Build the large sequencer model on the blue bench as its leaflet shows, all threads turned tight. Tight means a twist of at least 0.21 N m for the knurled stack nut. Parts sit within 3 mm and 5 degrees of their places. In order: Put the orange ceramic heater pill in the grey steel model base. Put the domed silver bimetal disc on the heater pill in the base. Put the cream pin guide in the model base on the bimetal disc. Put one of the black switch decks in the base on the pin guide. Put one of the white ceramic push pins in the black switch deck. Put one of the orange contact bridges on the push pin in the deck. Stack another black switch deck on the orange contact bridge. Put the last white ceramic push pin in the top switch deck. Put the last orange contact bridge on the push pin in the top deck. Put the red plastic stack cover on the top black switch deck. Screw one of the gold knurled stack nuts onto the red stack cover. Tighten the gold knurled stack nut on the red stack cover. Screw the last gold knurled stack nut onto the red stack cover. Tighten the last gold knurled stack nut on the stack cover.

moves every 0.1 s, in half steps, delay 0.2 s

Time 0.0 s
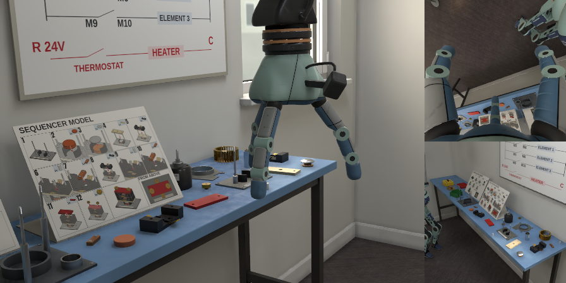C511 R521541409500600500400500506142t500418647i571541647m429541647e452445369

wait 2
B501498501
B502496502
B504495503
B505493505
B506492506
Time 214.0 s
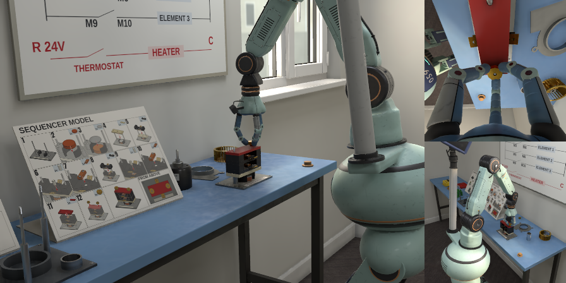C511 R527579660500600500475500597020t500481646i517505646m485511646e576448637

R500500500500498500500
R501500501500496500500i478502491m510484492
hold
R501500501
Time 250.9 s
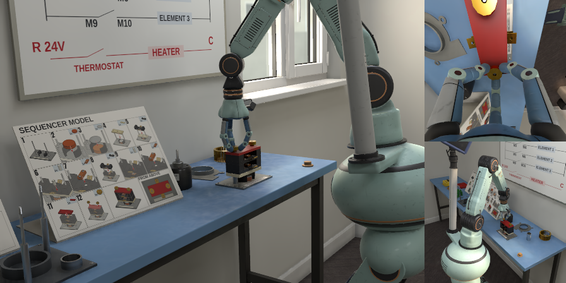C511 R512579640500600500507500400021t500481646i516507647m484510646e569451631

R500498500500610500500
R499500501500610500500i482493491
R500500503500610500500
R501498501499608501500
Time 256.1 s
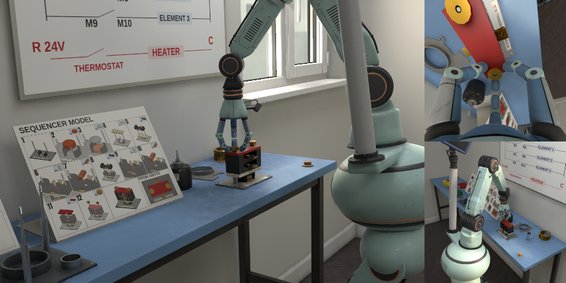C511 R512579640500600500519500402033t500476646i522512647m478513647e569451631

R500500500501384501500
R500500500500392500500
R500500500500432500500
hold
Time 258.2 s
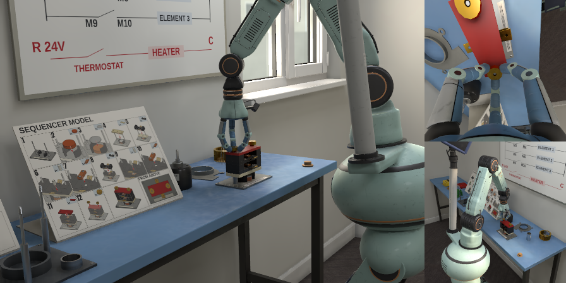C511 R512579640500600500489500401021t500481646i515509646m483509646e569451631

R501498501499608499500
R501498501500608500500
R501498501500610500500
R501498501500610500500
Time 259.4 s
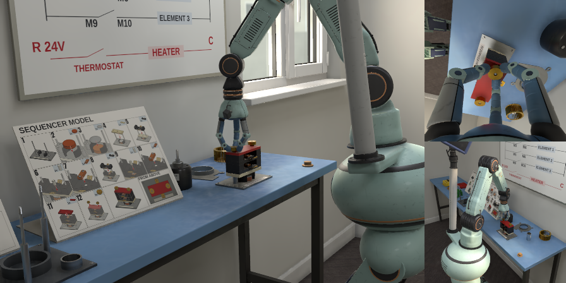C511 R512579640500600499439500580021t500481646i517508647m485511646e569451631

Ri481494490m512486491
R501498499500504500500t500515493i478493488m515484489
R501498499500514500500t500521489i470488481m523480483
R500498500500528500500t500522488i469488479m524480481
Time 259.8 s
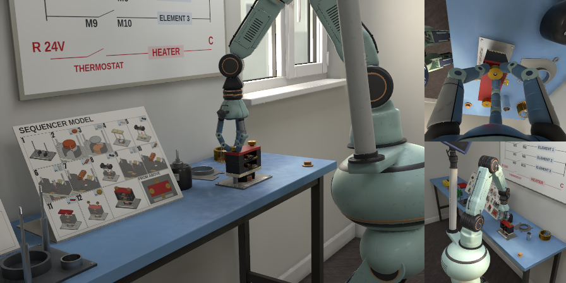C511 R512579640500600499443500582021t500481646i517508647m485511646e569451631

R500498500501534501500
R500498500501536501500m524479481
R500498500500536500500
R500498500500534500500
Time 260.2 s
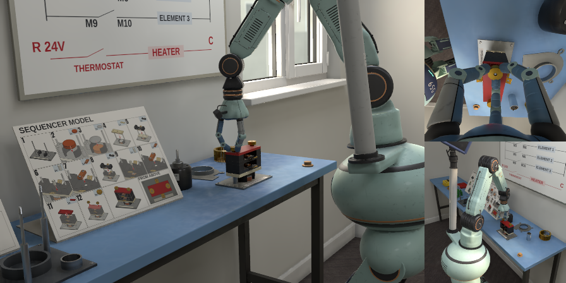C511 R512580640500600500460500592020t500481646i516508646m485511646e569451631

R501498501500534500500
R503498500500534500500i469492481m523477481
R503498500500534500500
R503496500500534500500i467494480m521475481
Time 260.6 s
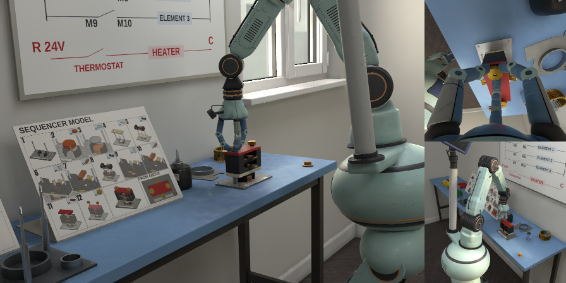C511 R512580640500600500486500599019t500482646i517504646m487512646e569451631

R503496500500536500500
R503498500500534500500i467496480m520474481
R503498500500520500500
R503496500500508500500i466497480m520473480
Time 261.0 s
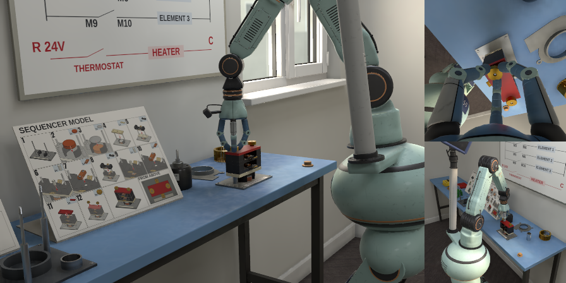C511 R512580640500600500511500599019t500482645i517504646m487512646e569451631

hold
Rt501521489i466498480m520472480
R503498500500504500500
R503498500500516500500
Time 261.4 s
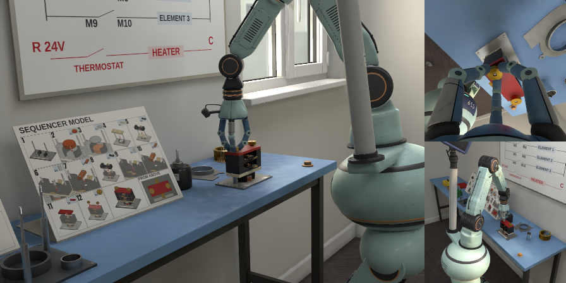C511 R512580640500600500517500599019t500482645i516505646m486512646e569451631

R503496500500528500500t501521488i466499480m519471480
R503496500500534500500
R503496500500536500500
R503496500500536500500t501521489i466500480
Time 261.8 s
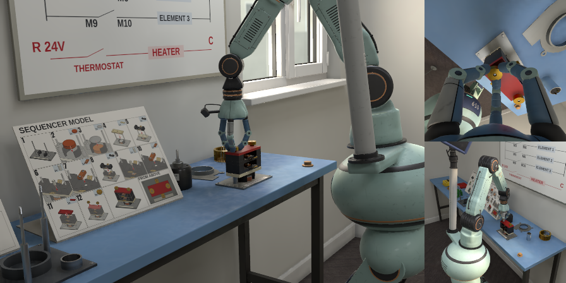C511 R512580640500600500530500595019t500482645i516505646m485510646e569451631

R503496500500536500500
R503496500500536500500
R503496500500534500500t501520489i465501480
R504496498500528500500
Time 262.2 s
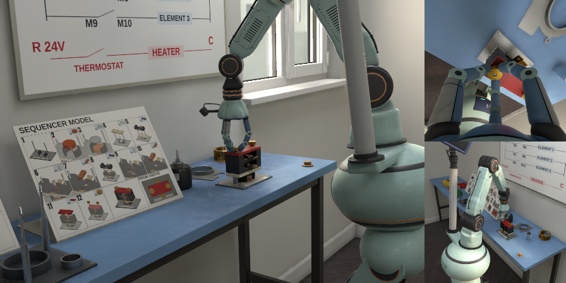C511 R512580640500600500553500585019t500482645i516505646m484510646e568451631

R501500499500494500500
Rt501520489i464502480m520471479
hold
hold
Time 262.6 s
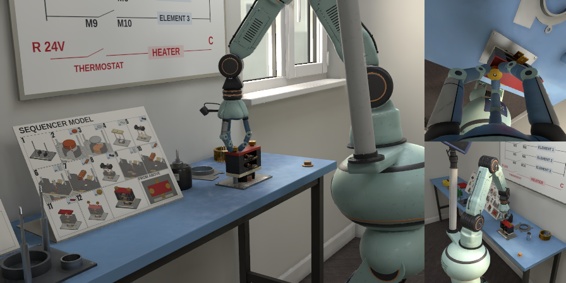C511 R512580640500600500558500581019t500482645i515506646m483509646e568451631

hold
R500500500500500500500
hold
hold
Rt501519489i467501481m524474479
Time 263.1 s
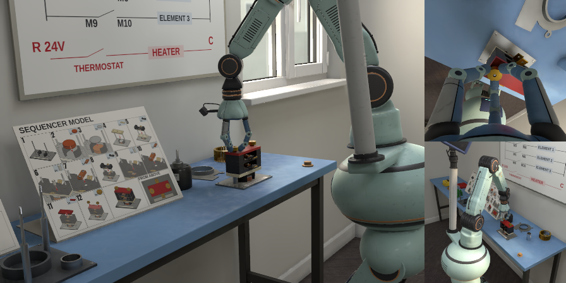C511 R512580640500600500557500582019t500482645i514507646m482508646e568451631

R500500500500500500500
hold
hold
hold
R503498500500492500500t501517491i470497482m525478480
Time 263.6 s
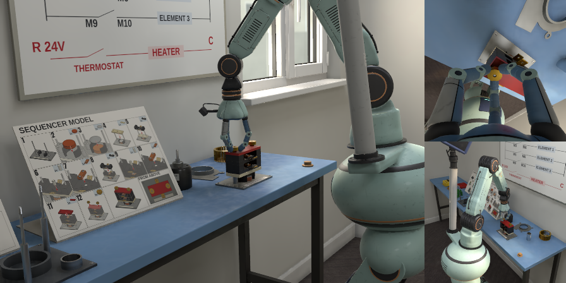C511 R512580640500600500556500583019t500483645i514507646m482509646e568451631

R504498498500480500500t500508497i487497494m512490494
R504498498500472500500t500499500i501500500m500501500
R504498498500472500500t500498500i502501500m498501500
R503500500500482500500t500496500i503502500m496502500
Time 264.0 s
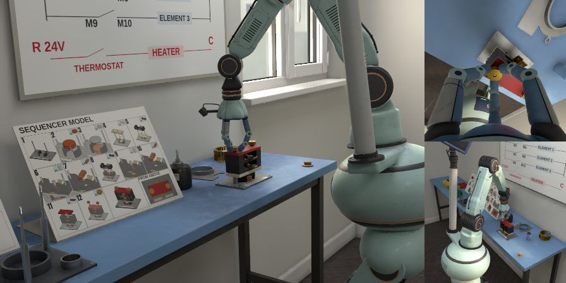C511 R512579640500600500544500590021t500481646i515507646m481508647e568451631

R503498500t500493500i507505500m495504500
R501486501t500492500i507506500m496504500
R500472500t500496501i505504500m498503500
R500460500
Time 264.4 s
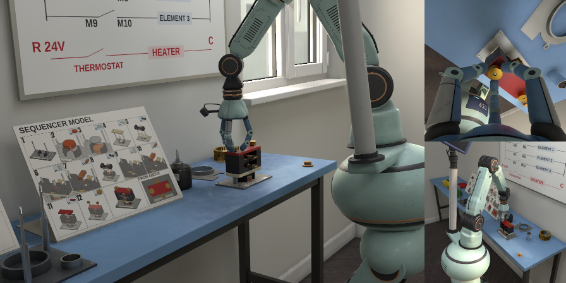C511 R512578640500600500536500593035t500474646i522512646m477512647e569450631

R500458500m500501500
R500470500
hold
hold
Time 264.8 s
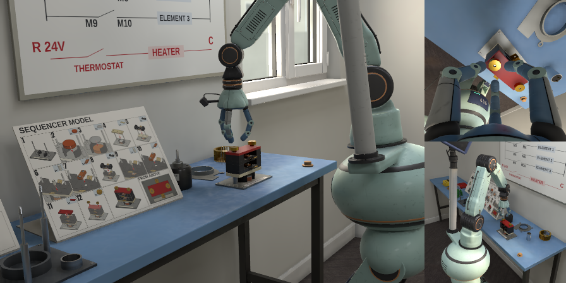C511 R512571640500600500537500593039t500473647i524514646m476514647e575448630

hold
R514480511t500488500i510506500m490506500
R533460523t500486500i512507500m488507500
R556452539
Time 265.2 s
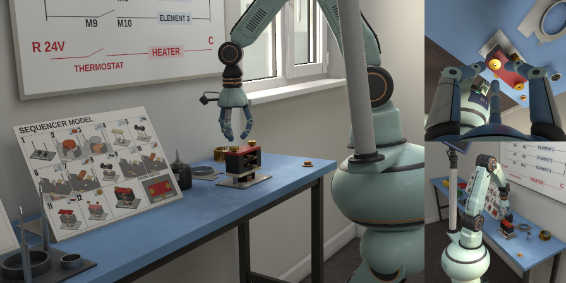C511 R513569641500600500536500593043t500470647i526515646m474515647e577447630

R577454553i505503500
R585458561
R590460565
R588464564
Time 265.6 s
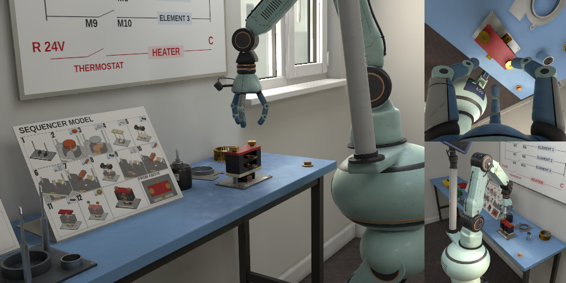C511 R528559652500600500537500593066t500459647i535520646m464520647e592442627

R581468557
R566474546
R546482533
R525490518
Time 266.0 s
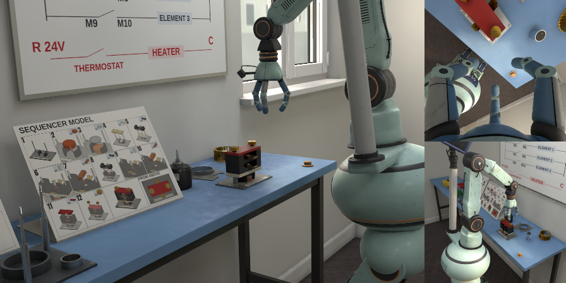C511 R545552664499600500537501593066t500459647i536520646m464521647e604440621

hold
hold
hold
hold
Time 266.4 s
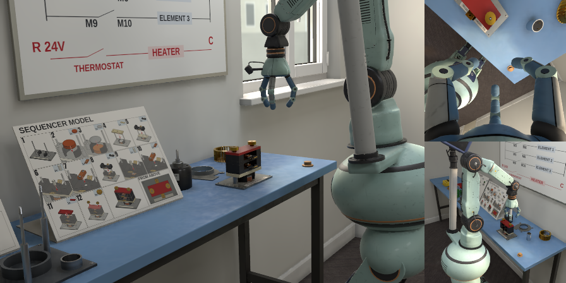C511 R548550666500600500537500593066t500459647i536520646m464521647e605440620

hold
hold
hold
hold
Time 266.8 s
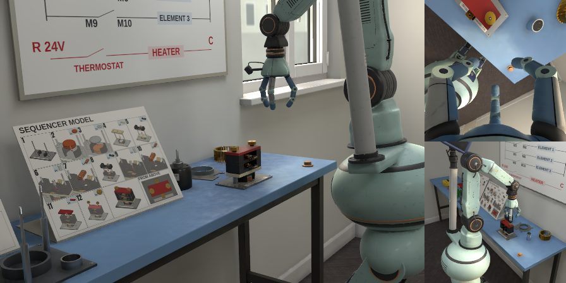C511 R548550666500600500537500593066t500459647i536520646m464521647e605440620

hold
hold
hold
hold
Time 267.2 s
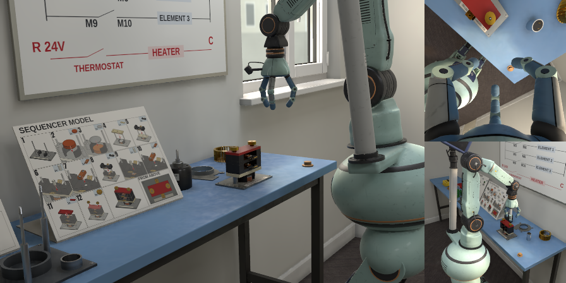C511 R548550666500600500537500593066t500459647i536520646m464521647e605440620

done
